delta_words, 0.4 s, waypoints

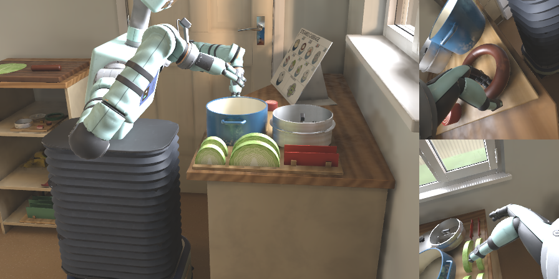R 34 283 1144, 39 58 72, 81 15 -56, 81, tips 13 -10 103, 18 89 104, 3 90 105. L 85 558 1767, -2 97 22, -12 -23 97, 38, tips 13 -14 105, 18 -65 106, 3 -65 105. Base. Camera 589, -1 37 93, 100 3 0

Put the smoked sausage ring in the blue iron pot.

R right 0 tipaway 0 L right 0 tipaway 0 close 11t500495500i500506500m500505500 B500500500
